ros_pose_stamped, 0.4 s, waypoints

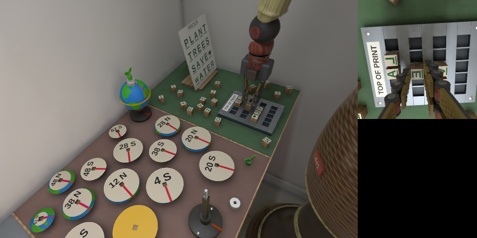R 349 -295 52, -1 0 -100, -93 38 1, 21. Base. Camera 438 338 602, 21 -66 -72, -97 -21 -8
pose: {position: {x: 0.3493, y: -0.2946, z: 0.0515}, orientation: {x: 0.558, y: -0.830, z: -0.004, w: 0.004}}
gripper: {position: 0.0212}
base: {forward: 0.0000, left: 0.0000, turn_left: 0.000}

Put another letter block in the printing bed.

pose: {position: {x: 0.3484, y: -0.2944, z: 0.0468}, orientation: {x: 0.561, y: -0.828, z: -0.002, w: 0.000}}
gripper: {position: 0.0362}
base: {forward: -0.0001, left: -0.0001, turn_left: 0.000}
